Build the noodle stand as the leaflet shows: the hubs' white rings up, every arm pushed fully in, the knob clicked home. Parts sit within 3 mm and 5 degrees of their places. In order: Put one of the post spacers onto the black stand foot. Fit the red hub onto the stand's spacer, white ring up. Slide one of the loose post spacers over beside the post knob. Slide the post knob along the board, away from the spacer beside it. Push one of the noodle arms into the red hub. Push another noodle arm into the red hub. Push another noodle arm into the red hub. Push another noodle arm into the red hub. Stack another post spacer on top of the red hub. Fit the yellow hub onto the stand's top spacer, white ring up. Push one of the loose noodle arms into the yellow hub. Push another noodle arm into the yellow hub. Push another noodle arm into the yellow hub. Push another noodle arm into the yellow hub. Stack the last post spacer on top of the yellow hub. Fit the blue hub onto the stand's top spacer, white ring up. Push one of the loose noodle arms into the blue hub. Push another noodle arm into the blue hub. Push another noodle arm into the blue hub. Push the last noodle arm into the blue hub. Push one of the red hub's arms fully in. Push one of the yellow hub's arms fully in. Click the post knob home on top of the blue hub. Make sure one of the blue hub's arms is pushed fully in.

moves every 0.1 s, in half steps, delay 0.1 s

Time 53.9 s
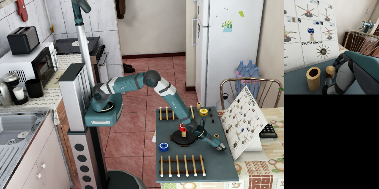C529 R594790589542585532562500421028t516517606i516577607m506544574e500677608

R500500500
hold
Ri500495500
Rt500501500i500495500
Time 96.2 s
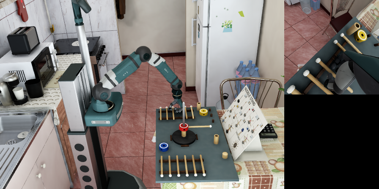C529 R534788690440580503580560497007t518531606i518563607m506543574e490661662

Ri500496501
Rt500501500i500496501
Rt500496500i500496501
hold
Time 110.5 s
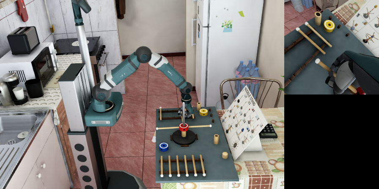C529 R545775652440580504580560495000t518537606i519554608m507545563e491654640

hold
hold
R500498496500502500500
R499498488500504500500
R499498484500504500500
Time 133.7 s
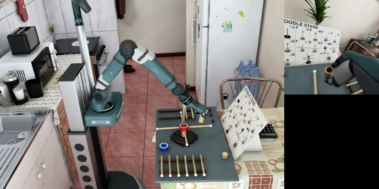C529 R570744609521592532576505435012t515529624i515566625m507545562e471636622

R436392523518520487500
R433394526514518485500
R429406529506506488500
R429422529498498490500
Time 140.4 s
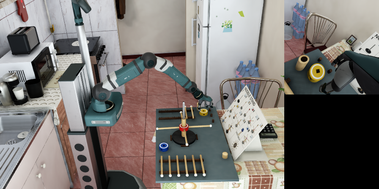C529 R590777676499600506599500515048t516504625i515590625m506544574e497667650

hold
hold
R499514511498494499500
R498528521494488499500
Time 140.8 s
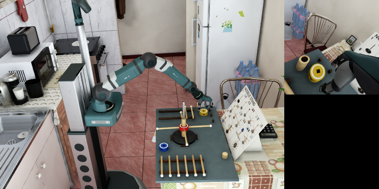C529 R590777677499600506599500515048t516504625i515590625m506544574e497667650

R495536527494488499500
R494536524496492498500
R495532522498494499500
R497526519t499504500i500495500
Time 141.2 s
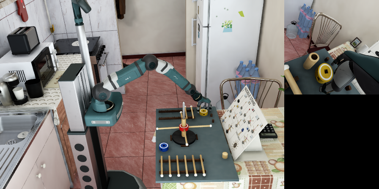C529 R589784681499600503597500522048t516504625i515590625m506544574e499672652

R497514510
R498504504t500504500
Rt500503500i500495500
R500500500500500500500t500503500i500495500
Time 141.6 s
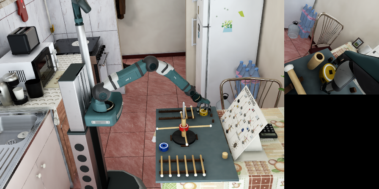C529 R588787684499600503597500524042t515508625i515585625m506544574e500674654

Rt500503500i500495500
Rt500503500i500495500
Rt500503500i500499500
Rt500501500i500498500
Rt501505500i501494500m501500498
Rt501509499i501490499m501500497
Rt500510499i501490499
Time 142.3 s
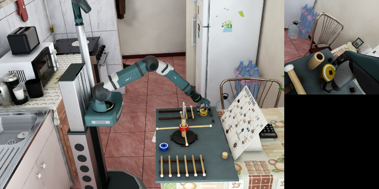C529 R588787684499600503597500524036t515510625i515579626m506544573e500674654

Rt500512499i501489499m500500497
Rm500500497
Ri501489498m500500497
Rm500500497
hold
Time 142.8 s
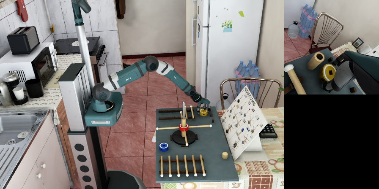C529 R588787684499600503597500524035t515511624i515579626m507544569e500674654

Ri501489499m500500497
hold
Rm500500497
R500500500502502501500
R496502503506508501500
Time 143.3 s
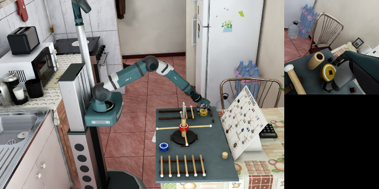C529 R588787684499600503597500524035t515511624i515578625m507544565e500675654

R493504505511514501500t501512499m500501498
R494504504517524502500
R496504498523532503500
R498506495529536501500
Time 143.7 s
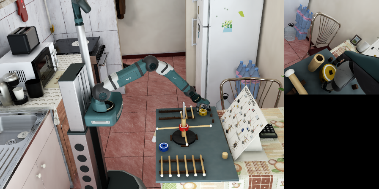C529 R588788684499599510599500514035t514511624i515579625m507545563e500674654

R496506494530536499500
R496506494530536498500
R496506495531534496500
R496506495530532493500
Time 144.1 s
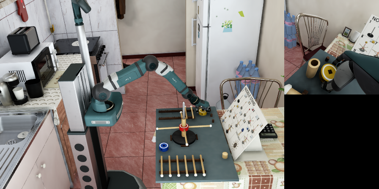C529 R587788684503596528600499491035t514512624i515579625m507545562e500673653

R496506495531532491500
R496506495534530491500t502511499
R496506495531526489500
hold
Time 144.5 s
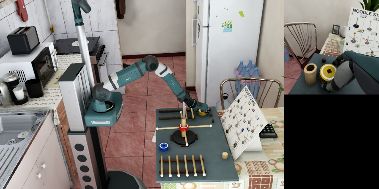C529 R587788684516587547595500468035t515511624i515579625m507545562e500674652

R500502500500500500500
R502500501488492505500
R502500501486488506500
R502500501491492504500
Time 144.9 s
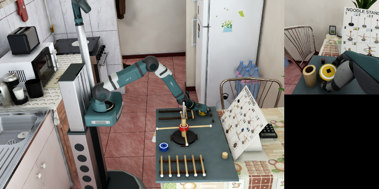C529 R587788684521583552593500463035t516511624i515579625m507545562e500674652

hold
hold
hold
hold
R491478486507508499500
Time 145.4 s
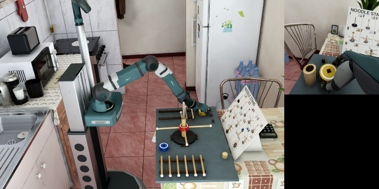C529 R587788684518586549594500466035t516511624i515578625m507545562e500674652

R478452468515518497500
R463428445526528493500
R451416430529534492500
R449408424519526498500
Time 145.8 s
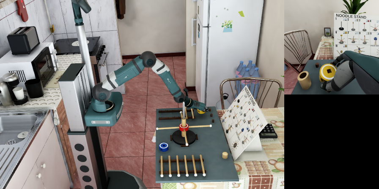C529 R582777676528578556588502453035t516511624i515579625m507545562e496665649

R451402425504516506500
R453398429489504517500
R454394431476494524500
R456392432469484529500
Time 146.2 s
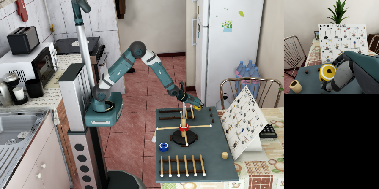C529 R572757660529580553583508445035t516511624i515579625m507545562e483645640

R457392431468480531500
R454396427475484527500
R450404422481492519500
R445412415491506504500
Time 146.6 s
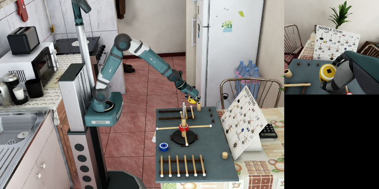C529 R562735645508592539587513452035t516511624i515579625m507545562e464631634

R439420408498518490500
R436432406505530478500
R438448410507536472500
R453474431508530475500
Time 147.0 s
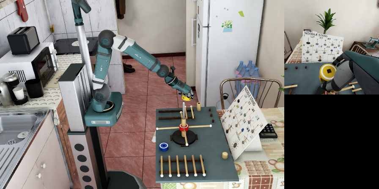C529 R550720626522590537579506439035t516511624i515579625m507545562e443623630

R468496452505520482500
R487504473502510492500
R495502488501504498500
hold
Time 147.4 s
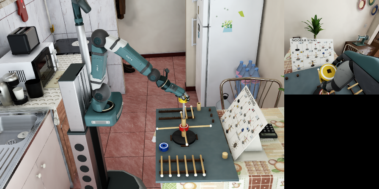C529 R545718618537586536571500429035t516511624i515579625m507545562e434621630

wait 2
R501500498
R501504498497498501500t499511499
R501508498495496502500
R503512499495494502500
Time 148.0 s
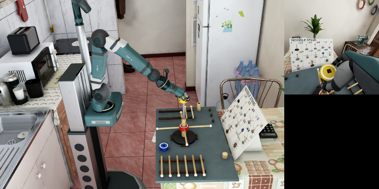C529 R545718618536586536571500429035t516511624i515579625m507545562e435621630

R502512501495496502500
R500510500497498501500
R498510499
R500512500
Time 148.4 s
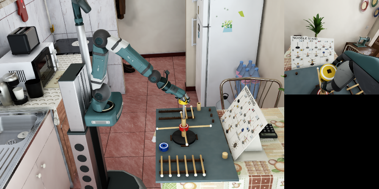C529 R545721618534587534573498432035t515511624i515579625m507545562e436621630

R500514500
R500510500
hold
hold
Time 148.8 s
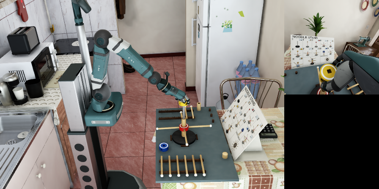C529 R545723618534587534573498432036t515511624i515578625m507545562e438622629

R500524500
R500548500
R501572498
R501582498
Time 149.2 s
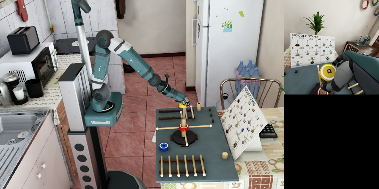C529 R545728618534587535573498432036t515511624i515578625m507545562e442622628

R498584499
R498578499
R498558499
R500536500
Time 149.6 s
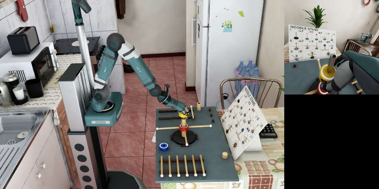C529 R545745618534587534573498432036t515511624i515578625m507545562e457627626

R500518500
hold
hold
hold
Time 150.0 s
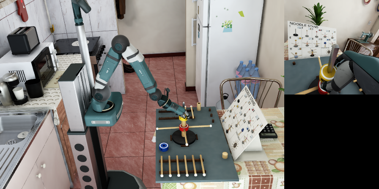C529 R545750618534587535573498432036t515511624i515578625m507545562e461630625

hold
Rt500510499i500491499
Rt500503501i500500501m500500502
Rt500492502i500510502m500499505
Rt500482500i500523499m500499506
Rt500479498i500524497m500498508
Rm500499507
Rt500492498m500500505
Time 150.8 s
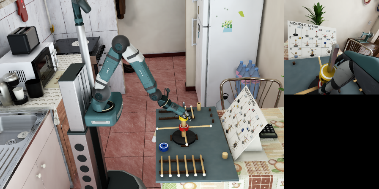C529 R545750618534587535573498432060t515496625i515598626m507543569e461630625

hold
hold
R485490486500504500500t500504501i500497501
R471482469502510501500t500515501i500483498
